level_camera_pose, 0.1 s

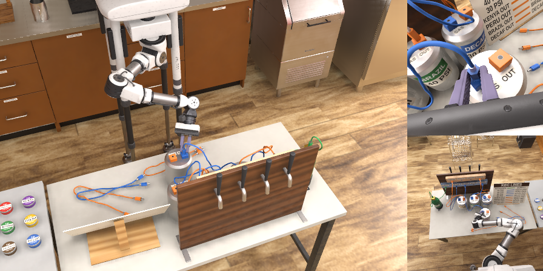R -73 1500 1398, -13 58 -81, -99 1 16, 17. Base. Camera 2450, 1 71 71, 100 -1 0
R482875599487558419401501516017 B500500500

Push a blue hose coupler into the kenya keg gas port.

R482875599487557419401501516035
